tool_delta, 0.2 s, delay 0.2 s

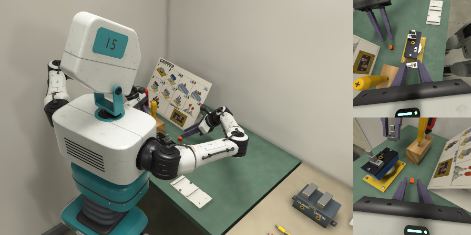R 87 1005 1255, -66 69 29, 41 0 91, 34. L -101 951 1230, 44 87 -23, -46 0 -89, 34. Base. Camera 1068, 2 59 81, 100 -4 0

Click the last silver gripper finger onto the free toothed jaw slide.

R500500500500500500500 L525508506484500527466 B500500500
